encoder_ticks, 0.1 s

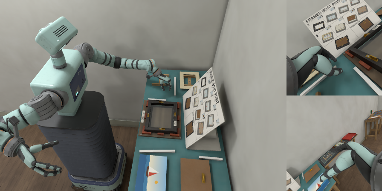R joints -66 55 103 130 120 -64 104, 239 -504 433, 78 44 -44, 45 -89 -7, 81, tips 13 -10 103, 18 89 104, 3 90 105. L joints 30 41 -16 96 61 -66 43, 576 234 67, 17 -29 -94, -97 10 -20, 15, tips 13 -20 105, 13 -58 106, 5 -36 63. Torso joints 282. Base. Camera 583 -790 1017, -12 70 -70, 99 12 -4
1295,2672,3218,3522,3416,1317,3231,81,13,-10,103,18,89,104,3,90,105,2395,2511,1863,3146,2747,1297,2537,15,13,-20,105,13,-58,106,5,-36,63,282,0,0,2048

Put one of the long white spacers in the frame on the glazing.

1295,2672,3218,3522,3415,1317,3231,81,13,-10,103,18,89,104,3,90,105,2432,2534,1873,3021,2845,1311,2471,11,13,-22,105,13,-57,106,5,-36,62,282,0,0,2048
